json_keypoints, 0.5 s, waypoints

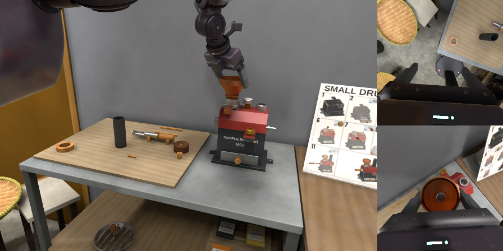R 537 -460 270, 41 -40 -82, -70 -71 0, 89. L 462 211 352, 0 0 -100, 0 -100 0, 110. Base. Camera -313 -365 439, 93 5 -36, 6 -100 2
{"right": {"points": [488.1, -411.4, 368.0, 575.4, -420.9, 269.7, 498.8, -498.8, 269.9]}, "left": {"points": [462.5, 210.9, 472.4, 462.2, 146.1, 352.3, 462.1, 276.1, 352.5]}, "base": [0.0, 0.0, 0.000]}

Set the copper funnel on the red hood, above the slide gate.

{"right": {"points": [488.2, -411.3, 360.9, 580.1, -416.1, 262.6, 494.4, -503.3, 262.7]}, "left": {"points": [462.2, 211.2, 472.4, 462.0, 146.3, 352.4, 461.9, 276.3, 352.5]}}
